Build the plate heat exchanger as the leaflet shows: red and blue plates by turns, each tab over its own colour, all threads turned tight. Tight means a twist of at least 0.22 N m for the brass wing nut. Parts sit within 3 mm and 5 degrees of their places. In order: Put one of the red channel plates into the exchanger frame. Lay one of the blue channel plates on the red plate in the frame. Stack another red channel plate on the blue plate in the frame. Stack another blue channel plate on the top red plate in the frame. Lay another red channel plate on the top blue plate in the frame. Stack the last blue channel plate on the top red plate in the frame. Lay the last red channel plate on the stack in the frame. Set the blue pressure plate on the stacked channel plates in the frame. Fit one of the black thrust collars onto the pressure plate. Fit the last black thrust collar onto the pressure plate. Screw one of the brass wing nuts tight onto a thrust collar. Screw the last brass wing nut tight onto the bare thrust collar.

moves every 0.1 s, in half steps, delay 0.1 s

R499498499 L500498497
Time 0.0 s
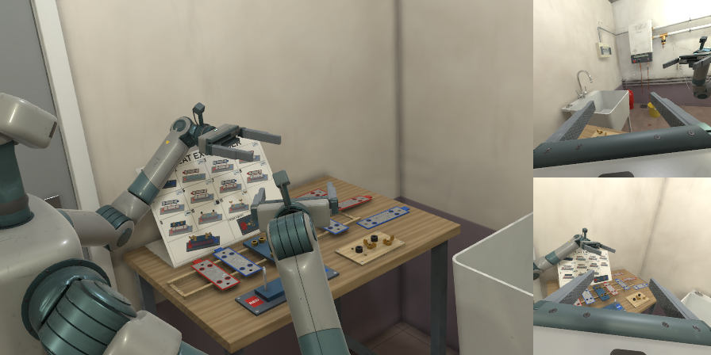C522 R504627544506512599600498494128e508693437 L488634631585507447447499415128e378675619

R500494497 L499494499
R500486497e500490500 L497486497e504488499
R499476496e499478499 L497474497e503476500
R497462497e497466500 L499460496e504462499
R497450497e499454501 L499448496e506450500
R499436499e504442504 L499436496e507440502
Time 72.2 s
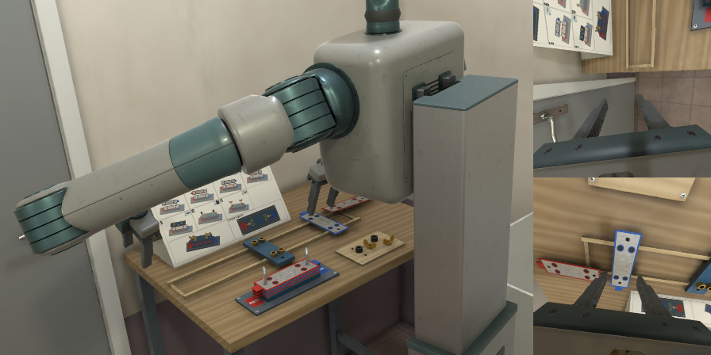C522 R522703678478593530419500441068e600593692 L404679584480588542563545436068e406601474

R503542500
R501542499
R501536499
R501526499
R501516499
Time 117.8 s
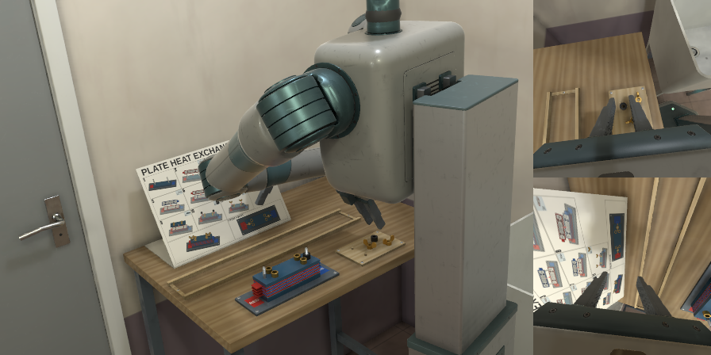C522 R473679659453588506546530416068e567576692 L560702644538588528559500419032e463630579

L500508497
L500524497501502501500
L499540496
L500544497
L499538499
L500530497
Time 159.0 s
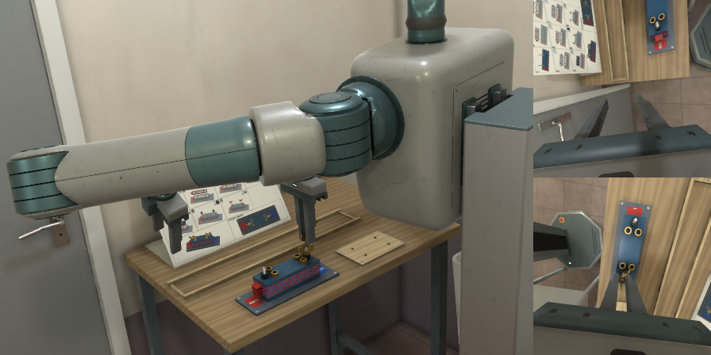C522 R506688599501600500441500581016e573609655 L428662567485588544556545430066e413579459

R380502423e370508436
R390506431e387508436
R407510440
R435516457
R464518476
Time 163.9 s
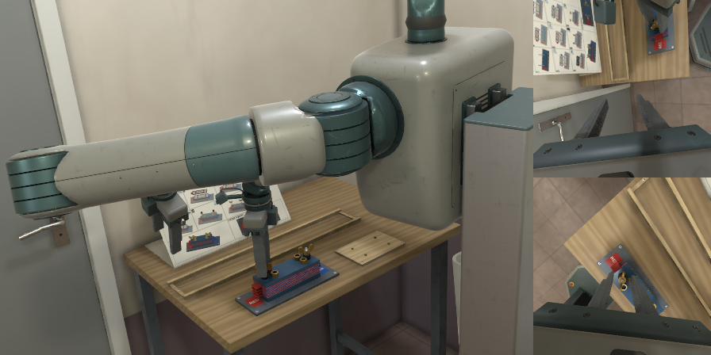C522 R480697583499600500518500598040e548625635 L428662567485588545556545430066e413579459

R511496495499494501500
R527494485499484501500
R537492475500476500500
R538494470500470500500
R531494465500468500500
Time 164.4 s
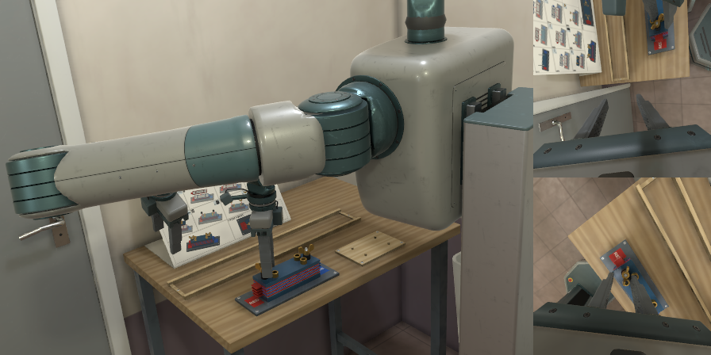C522 R484696580499600500509500600040e549625636 L428662567485588545556545430066e413579459

R519496462500468500500
R507498463500468500500
R494498467500468500500
R481498474500468500500
R472498482500468500500
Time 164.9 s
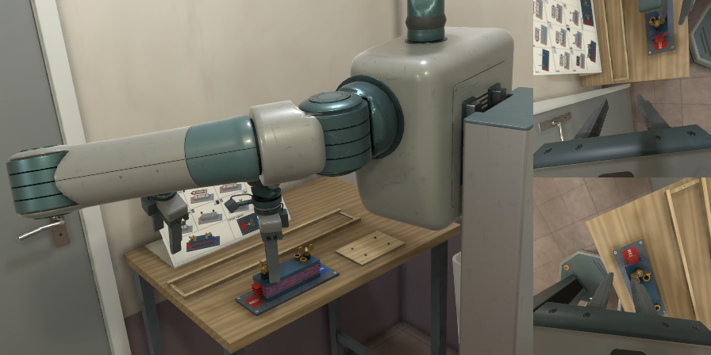C522 R486696574499600500487500599040e546624635 L428662567485588545556545430066e413579459

R466498488500466500500
R465498495500466500500
R467498506499468501500
R475498521499468501500
R488498534500468500500
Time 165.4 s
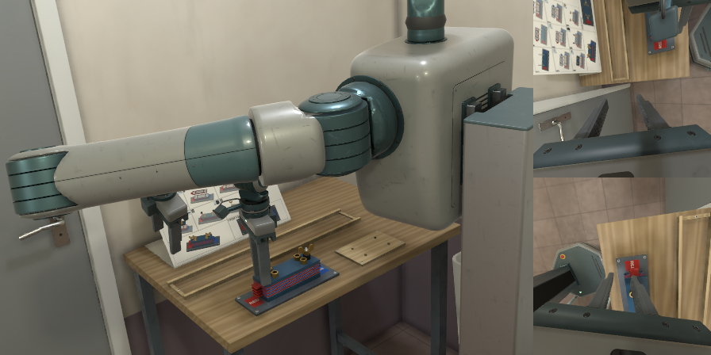C522 R479696572500600500464500593039e540621632 L427662567485588545556545430066e413579459

R499498540501468501500
R510498543501468501500
R524500540501468501500
R537500536500468500500
R544500535500468500500
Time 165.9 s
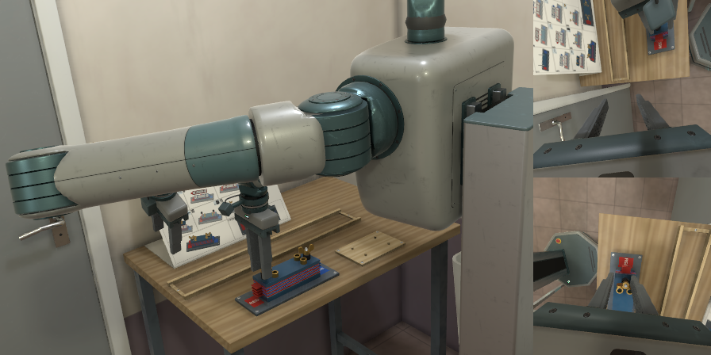C522 R479696579499600500445500584039e542618636 L427662567485588545556545430066e413579459

R547500529500468500500
R548500518500468500500
R545500501500468500500
R543498487501468499500
R533498477501468499500
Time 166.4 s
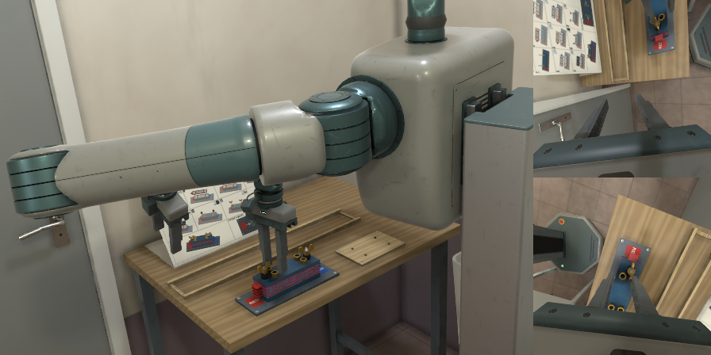C522 R488696584499600500426499567040e549615642 L428662567485588545556545430066e413579459

R521498469501468499500
R507498466500468500500
R492498466500468500500
R485498467500468500500
R480498467500468500500
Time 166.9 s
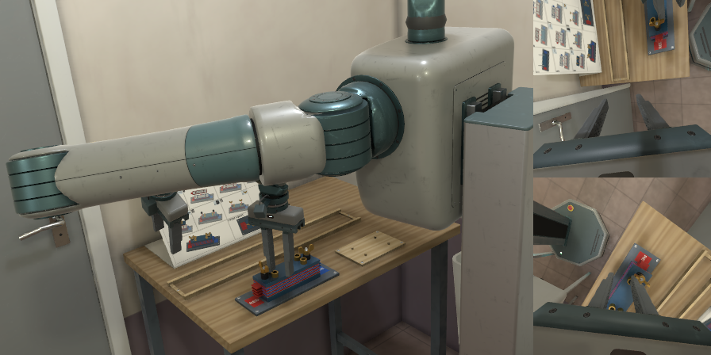C522 R490696578499600500413499549040e547614641 L428662567485588545556545430066e413579459

R476498478500468500500
R470498492500468500500
R469498511500468500500
R471498522499468501500
R478498535499468501500
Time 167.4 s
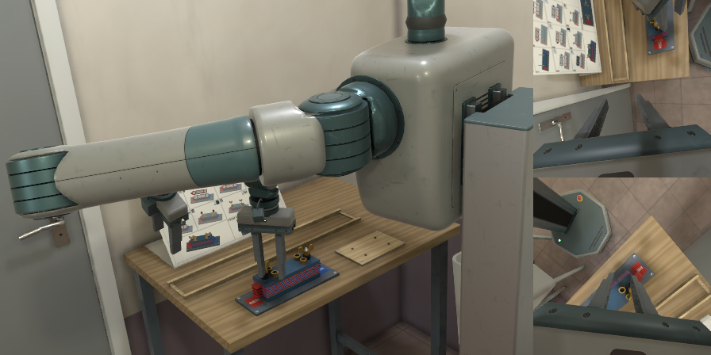C522 R485696576500600500404500528039e541613637 L428662567485588545556545430066e413579459

R489498544499468501500
R499500542501472501500
hold
hold
R504498507
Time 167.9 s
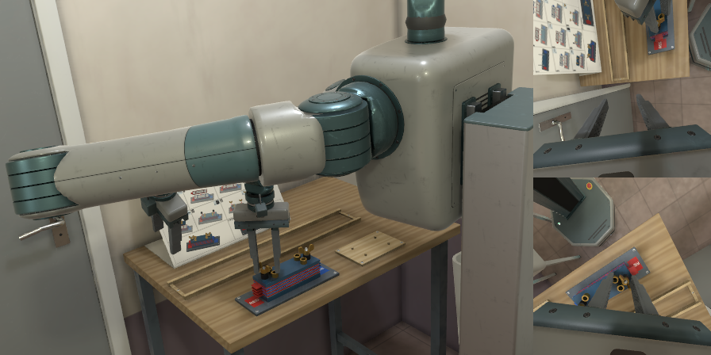C522 R482696582499600500400499510040e542609640 L427662567485588545556545430066e413579459

R503498503500500500500
hold
hold
R505498517500490500500
R506498533500480500500
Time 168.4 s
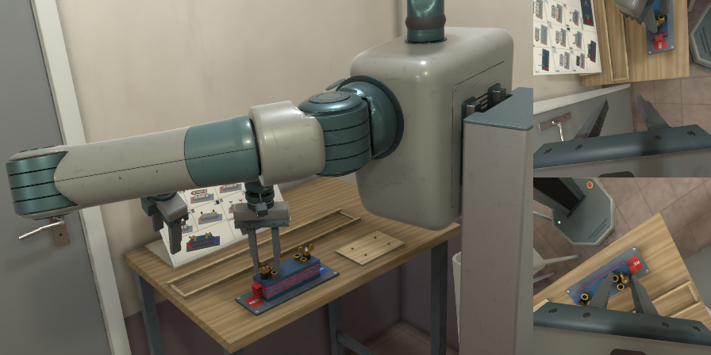C522 R482696583499600500400499509040e542609640 L427662567485588545556545430066e413579459

R515498541500472500500
R525500537500470500500
R536500526500468500500
R541500514500468500500e522484520
R538498500500468500500
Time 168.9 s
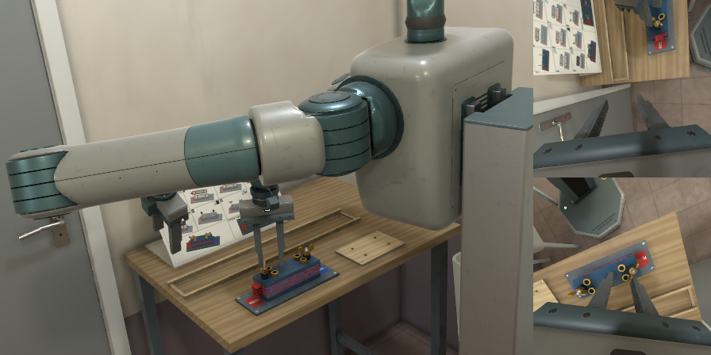C522 R486697590499600500401499489040e547606644 L427662567485588545556545430066e413579459

R532498484500468500500
R525498474500468500500
R519498465500468500500
R514500462500468500500
R508500462500466500500
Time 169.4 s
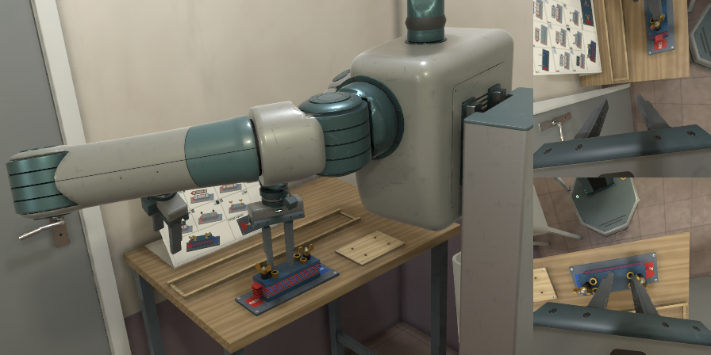C522 R491697586499600500406499467040e548604646 L428662567485588545556545430066e413579459

R492498469500468500500
R478498477500468500500
R465498486500468500500
R460498496500468500500
R460498510500468500500
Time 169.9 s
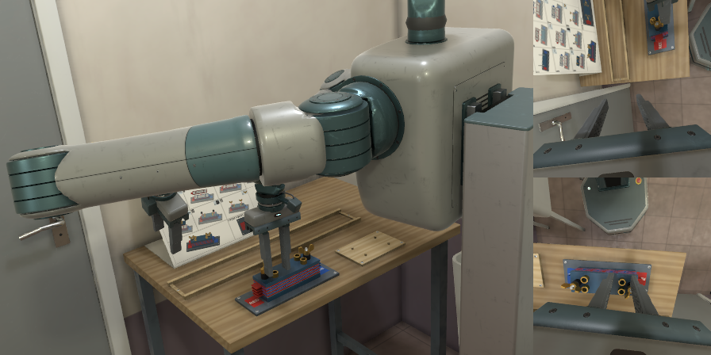C522 R488697581499600500416500446039e542603642 L428662567485588545556545430066e413579459

R464498526501468501500
R467498535500468503500
R468498542500468503500
R475498543501468501500
R488498545501468501500
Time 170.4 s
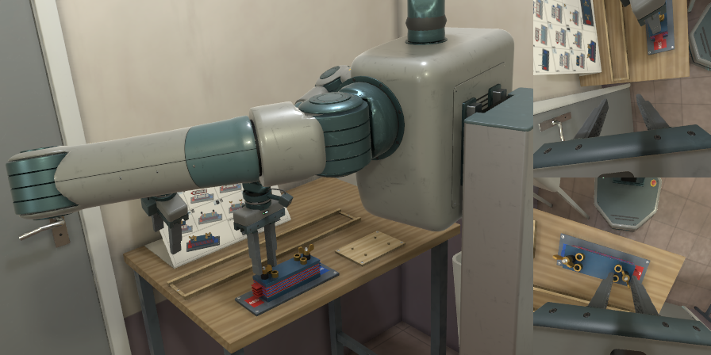C522 R481697585499600500429499430040e539600641 L428662567485588545556545430066e413579459

R503498541501468501500
R516498537501468501500
R526498528501468501500
R535498514500468500500
R538500500500468500500
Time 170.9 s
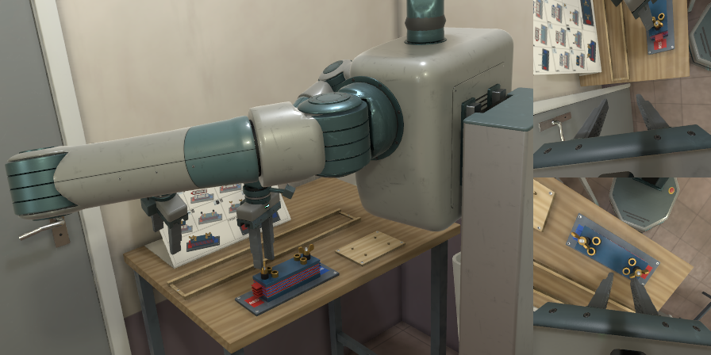C522 R480697593499600500447499415040e542598644 L427662567485588545556545430066e413579459

R538500491500468500500
R539500483501468499500
R533498477501468499500
R521498469500468500500
R504498466500468500500
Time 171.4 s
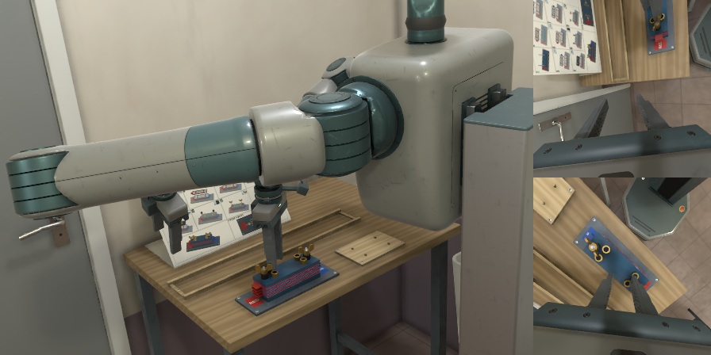C522 R488697591499600500470500405040e544596646 L428662567485588545556545430066e413579459

R488500464500468500500
R477500467500468500500
R467500477500468500500
R459500486500470500500
R468500489500478500500
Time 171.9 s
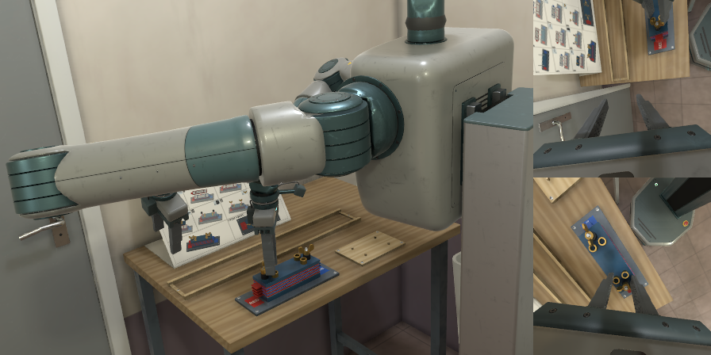C522 R485697585499600500490500401039e539596642 L428662567485588545556545430066e413579459

R481500485
hold
hold
hold
R504498499
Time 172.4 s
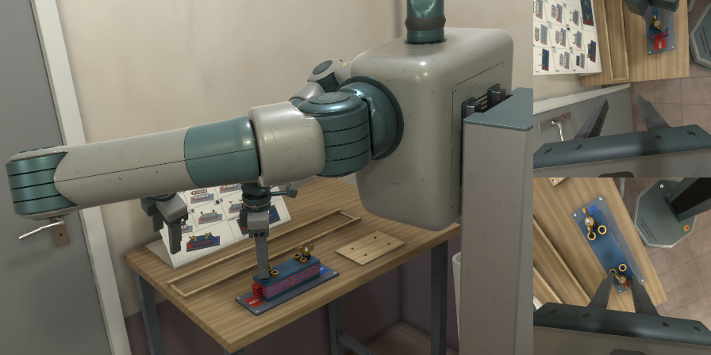C522 R480697583499600500500500400040e535596639 L427662567485588545556545430066e413579459

hold
hold
R503498500500500500468
R501498499
hold
R500498500
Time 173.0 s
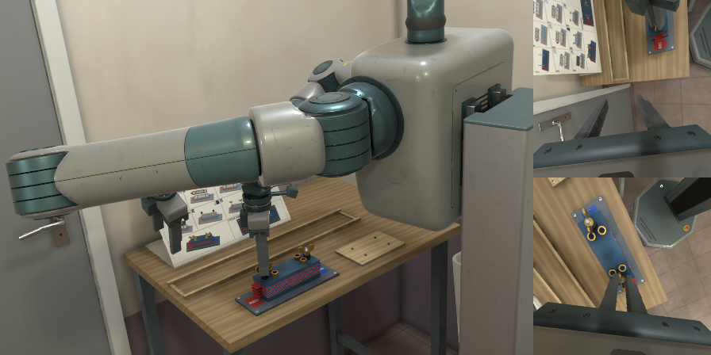C522 R480697583499600500499500400015e535596639 L428662567485588545556545430066e413579459

R500498500499522501500
R500498500499560501500e507512502
R500498500499596501500
R500498500499618501500
R500498500499626501500
